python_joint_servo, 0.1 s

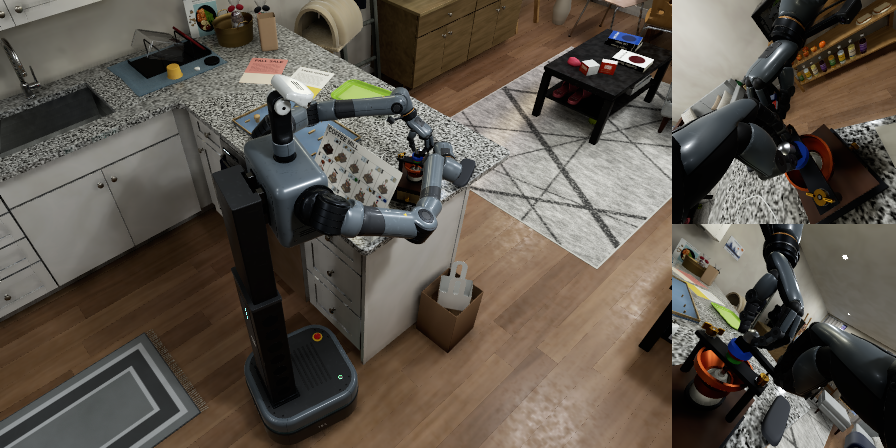R joints 61 27 -60 72 91 -18 -27, 709 110 212, 29 49 -82, 42 71 57, 0, tips 17 36 123, 24 48 123, 6 57 125, -14 43 56. L joints 51 50 -40 87 80 -65 -19, 667 176 222, -1 1 -100, -58 81 1, 21, tips 18 -27 123, 25 -62 123, 6 -66 124, -13 -41 59. Torso joints 840. Base. Camera -353 -1154 1494, 31 63 -71, 89 -46 -2
right.servo_j([1.062, 0.475, -1.046, 1.254, 1.588, -0.317, -0.475])
right.gripper.move(0.000)
right.move_thumb(0.017, 0.036, 0.123)
right.move_index(0.024, 0.048, 0.123)
right.move_middle(0.006, 0.057, 0.125)
right.move_ring(-0.014, 0.043, 0.056)
left.servo_j([0.887, 0.880, -0.704, 1.513, 1.404, -1.140, -0.337])
left.gripper.move(0.021)
left.move_thumb(0.018, -0.027, 0.123)
left.move_index(0.025, -0.062, 0.123)
left.move_middle(0.006, -0.066, 0.124)
left.move_ring(-0.013, -0.041, 0.059)
torso.move(0.840)
base.move(0.000, 0.000, 0.000)

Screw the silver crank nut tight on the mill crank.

right.servo_j([1.057, 0.467, -1.038, 1.241, 1.602, -0.317, -0.499])
right.move_thumb(0.018, 0.047, 0.120)
right.move_index(0.024, 0.045, 0.122)
right.move_middle(0.006, 0.044, 0.118)
right.move_ring(-0.013, 0.043, 0.056)
left.servo_j([0.789, 0.873, -0.697, 1.675, 1.005, -1.118, 0.274])
left.gripper.move(0.017)
left.move_thumb(0.017, -0.031, 0.122)
left.move_index(0.025, -0.061, 0.123)
